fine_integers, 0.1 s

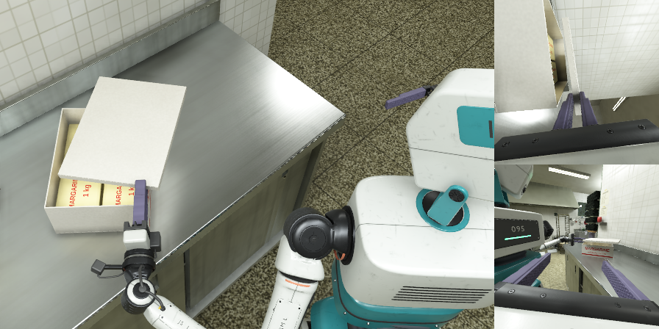R 415 -44 1145, -40 91 -7, 91 39 -14, 128. L 217 601 1070, 99 10 4, -4 7 100, 16. Camera -408 436 2042, 59 -7 -81, 1 -100 9
41509,-4446,114494,-10242,-13549,-7724,12800,21748,60139,106993,10799,12838,12504,1616

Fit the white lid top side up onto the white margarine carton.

41500,-4469,114504,-10237,-13550,-7727,12800,19103,62356,106788,9902,13839,13567,1173
